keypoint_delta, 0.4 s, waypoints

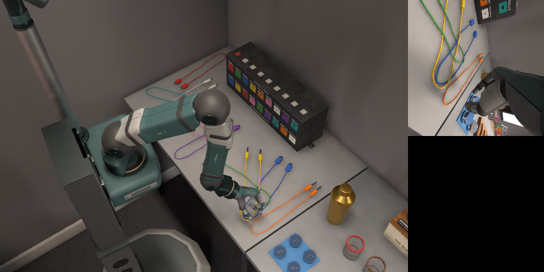R 99 1412 753, 29 80 -53, 84 5 53, 13, tips 15 27 124, 15 67 125, 7 43 74. Base. Camera 1497, -5 78 62, 100 6 0

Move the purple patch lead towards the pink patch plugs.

R501401500503500503496500498t500500500i500500500m500500500
